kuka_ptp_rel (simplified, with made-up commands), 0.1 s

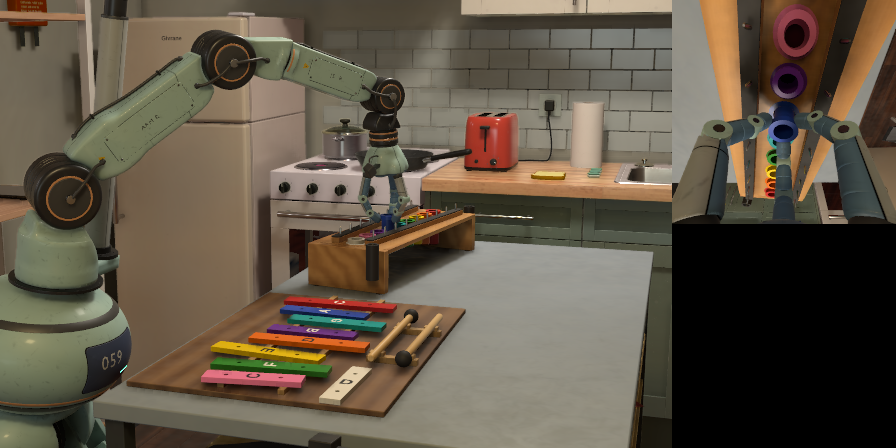R joints -46 41 62 -4 66 -100, 439 468 120, 3 9 -100, -83 55 2, 28, tips 0 -24 146, 19 10 146, -19 10 146. Torso joints 265. Base. Camera 995 -1483 483, -32 93 -19, 95 32 -1

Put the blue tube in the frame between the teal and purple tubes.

PTP_REL {A1 0.02, A2 0.11, A3 0.15, A4 -0.01, A5 -0.26, A6 0.00}
GRIP(13.5)
